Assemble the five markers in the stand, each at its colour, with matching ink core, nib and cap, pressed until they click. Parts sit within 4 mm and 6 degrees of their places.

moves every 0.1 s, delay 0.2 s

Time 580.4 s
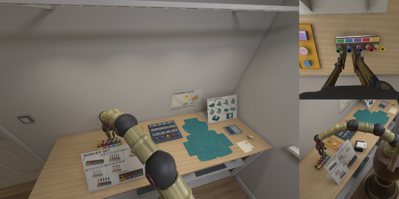C537 R415726398500600500404500473019e477600330

R548494516
R551498517
R552500517
R552500517
R552500517
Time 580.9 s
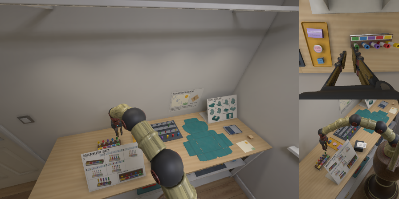C537 R439723407499600500404499473019e489593334

R552501517
R552500518
R552501518
R552500517500501500500
R552500517
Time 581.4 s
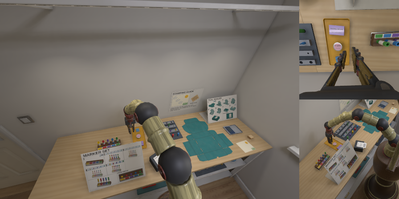C537 R463724416499600500404499473019e503591340

R552500517
R552501517501501499500
R552501517
R552500517
R551500518
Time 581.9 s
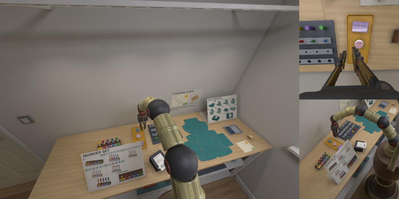C537 R490726425499600500403499475019e517591345

R551501518
R552501517
R552501517
R551500517
R551500517500501499500
